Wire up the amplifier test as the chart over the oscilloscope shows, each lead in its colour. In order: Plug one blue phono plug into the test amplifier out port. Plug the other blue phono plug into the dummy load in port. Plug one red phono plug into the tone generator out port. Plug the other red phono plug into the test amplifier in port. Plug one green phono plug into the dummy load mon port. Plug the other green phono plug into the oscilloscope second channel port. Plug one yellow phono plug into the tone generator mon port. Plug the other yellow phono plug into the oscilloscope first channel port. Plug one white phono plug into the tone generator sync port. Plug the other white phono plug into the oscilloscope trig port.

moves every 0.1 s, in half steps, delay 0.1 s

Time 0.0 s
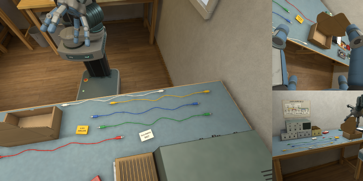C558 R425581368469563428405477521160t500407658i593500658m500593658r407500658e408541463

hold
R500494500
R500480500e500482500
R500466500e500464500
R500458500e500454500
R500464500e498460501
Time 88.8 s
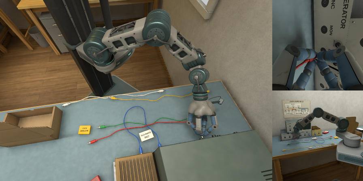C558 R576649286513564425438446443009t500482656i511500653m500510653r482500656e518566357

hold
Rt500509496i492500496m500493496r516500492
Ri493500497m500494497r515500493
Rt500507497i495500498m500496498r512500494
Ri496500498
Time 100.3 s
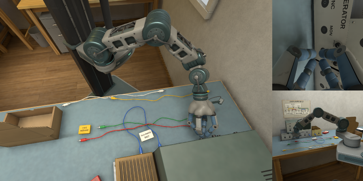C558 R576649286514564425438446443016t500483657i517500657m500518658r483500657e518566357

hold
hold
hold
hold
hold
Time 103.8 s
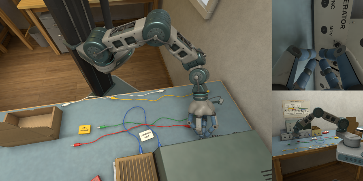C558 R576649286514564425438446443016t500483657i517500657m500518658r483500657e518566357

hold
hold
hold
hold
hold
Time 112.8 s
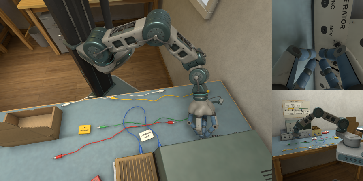C558 R576649286514564425438446443016t500483657i517500657m500518658r483500657e518566357

hold
hold
hold
hold
hold
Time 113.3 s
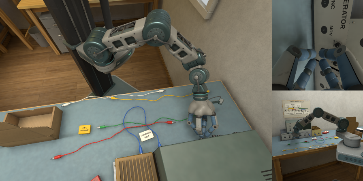C558 R576649286514564425438446443016t500483657i517500657m500518658r483500657e518566357

hold
hold
hold
hold
hold
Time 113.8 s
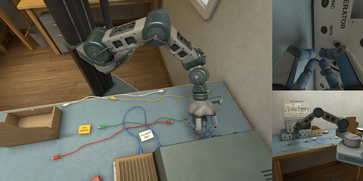C558 R576649286514564425438446443016t500483657i517500657m500518658r483500657e518566357

hold
hold
hold
hold
hold
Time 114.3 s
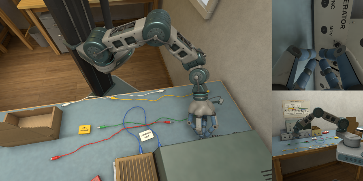C558 R576649286514564425438446443016t500483657i517500657m500518658r483500657e518566357

hold
hold
hold
hold
hold
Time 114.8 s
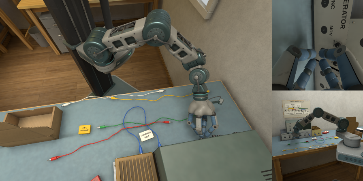C558 R576649286514564425438446443016t500483657i517500657m500518658r483500657e518566357

hold
hold
hold
hold
hold
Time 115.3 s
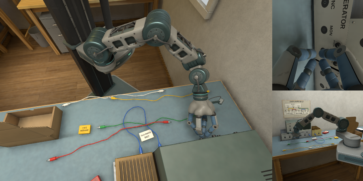C558 R576649286514564425438446443016t500483657i517500657m500518658r483500657e518566357

hold
hold
hold
hold
hold
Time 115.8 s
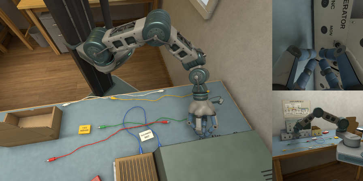C558 R576649286514564425438446443016t500483657i517500657m500518658r483500657e518566357

hold
hold
R499494506t500495500i505500500m500505500r495500500
R498488514
R494480525
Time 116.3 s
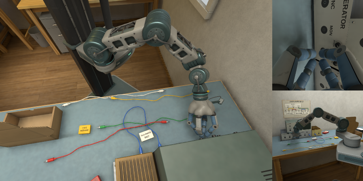C558 R576649286514564425438446443017t500482657i518500657m500518658r482500657e518566358

R487476530501496502500
R482478529501488502500
R477482523503482500500
R475486517504476502500
R474488512507470502500
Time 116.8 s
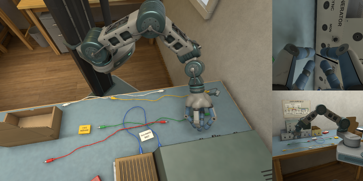C558 R573643293519565426443446438025t500478657i522500657m500522658r478500657e511559360

R472492509507466502500
R468492507507464502500
R465496504508462504500
R464496502506462505500
R463500501506462505500
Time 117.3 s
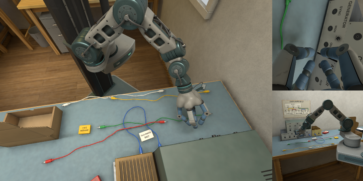C558 R566641296538569439466449421026t500478657i522500657m500522658r478500657e493549356

R464500500506462505500e431484472
R464502495506464505500
R465502494506464505500
R465502494506462505500
R465502494506462505500
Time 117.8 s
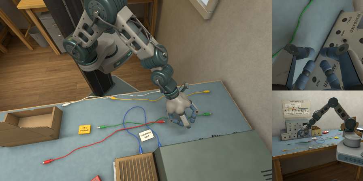C558 R557642296552574457496452412026t500478657i522500657m500522658r478500657e477544350

R464502492504462505500
R467502493504462505500
R468502494503462508500
R466502495503464508500
R469502496502466506500
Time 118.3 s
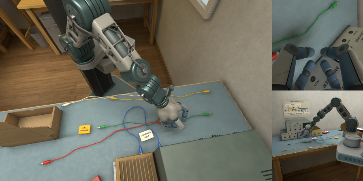C558 R548642296559578479528455415026t500478657i522500657m500523658r478500657e466544342

R471502495502468506500
R475502497502472506500
R478502497502476503500
R476502495501482502500
R475502497500486503500
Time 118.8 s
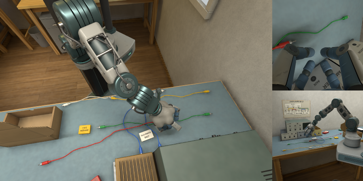C558 R541643296558581496552459425026t500478657i522500657m500523658r478500657e461546335

R476500498500490503500
R482502499
hold
hold
R500500500
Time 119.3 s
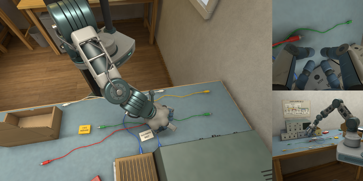C558 R535643295557582500558459430026t500478657i522500657m500523658r478500657e458546334

hold
hold
hold
hold
hold
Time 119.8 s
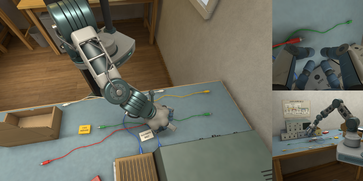C558 R535643295557582500558459430026t500478657i522500657m500523658r478500657e458546334

hold
hold
hold
hold
hold
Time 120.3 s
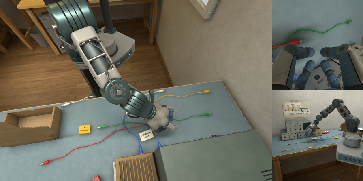C558 R535643295557582500558459430026t500478657i522500657m500523658r478500657e458546334

hold
hold
hold
hold
hold
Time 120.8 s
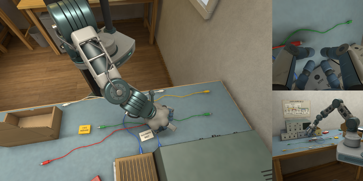C558 R535643295557582500558459430026t500478657i522500657m500523658r478500657e458546334

hold
hold
hold
hold
hold
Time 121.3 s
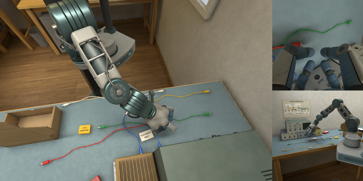C558 R535643295557582500558459430026t500478657i522500657m500523658r478500657e458546334

hold
hold
hold
hold
hold
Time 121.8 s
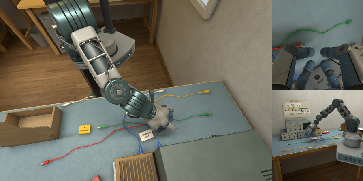C558 R535643295557582500558459430026t500478657i522500657m500523658r478500657e458546334

hold
hold
hold
hold
hold
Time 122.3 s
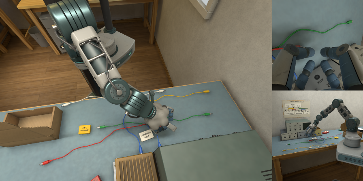C558 R535643295557582500558459430026t500478657i522500657m500523658r478500657e458546334

hold
hold
hold
hold
hold
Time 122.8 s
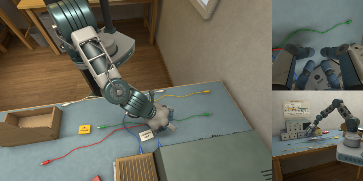C558 R535643295557582500558459430026t500478657i522500657m500523658r478500657e458546334

hold
hold
hold
hold
hold
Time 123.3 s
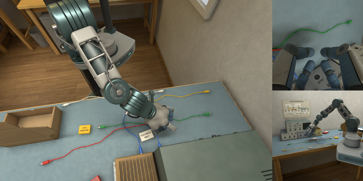C558 R535643295557582500558459430026t500478657i522500657m500523658r478500657e458546334

hold
hold
hold
hold
hold
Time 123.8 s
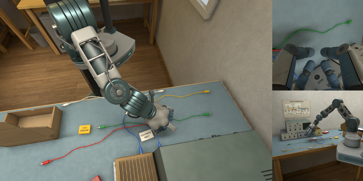C558 R535643295557582500558459430026t500478657i522500657m500523658r478500657e458546334

hold
hold
hold
hold
hold
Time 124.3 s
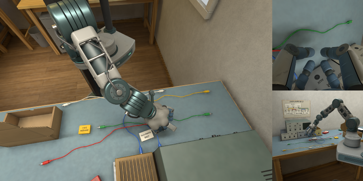C558 R535643295557582500558459430026t500478657i522500657m500523658r478500657e458546334

hold
hold
hold
hold
hold
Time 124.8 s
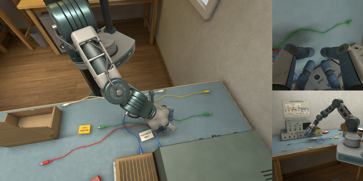C558 R535643295557582500558459430026t500478657i522500657m500523658r478500657e458546334

hold
hold
hold
hold
hold
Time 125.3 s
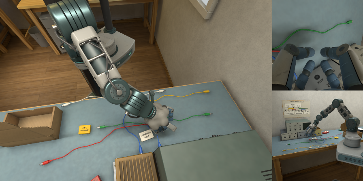C558 R535643295557582500558459430026t500478657i522500657m500523658r478500657e458546334

hold
hold
hold
hold
hold
